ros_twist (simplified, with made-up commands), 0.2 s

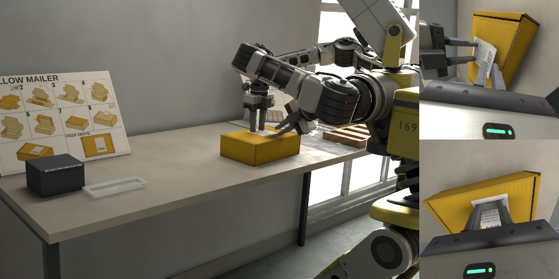R 515 -5 88, 0 0 -100, 5 -100 0, 35. L 415 -13 101, 79 4 -62, -62 -3 -79, 11. Base. Camera -599 1174 474, 73 -63 -26, -65 -76 4

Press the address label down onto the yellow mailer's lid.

right_twist: {linear: {x: -0.010, y: -0.003, z: 0.030}, angular: {x: 0.00, y: 0.00, z: 0.00}}
right_gripper: {position: 0.035}
left_twist: {linear: {x: -0.084, y: 0.088, z: 0.076}, angular: {x: 0.00, y: 0.06, z: 0.00}}
left_gripper: {position: 0.044}
cmd_vel: {linear: {x: 0.000, y: 0.000}, angular: {z: 0.00}}
